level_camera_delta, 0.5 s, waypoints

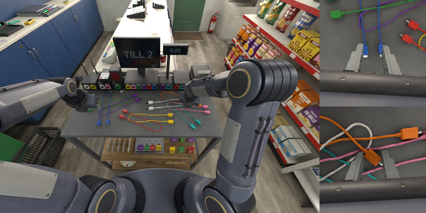R 177 602 487, 11 94 32, 95 -1 -32, 31. L -329 496 381, 0 94 34, 100 0 0, 32. Base. Head 0 52. Camera 1505, 0 79 62, 100 0 0

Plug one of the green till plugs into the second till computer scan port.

R494504496500501501515 L500500500 B500500500 E500499
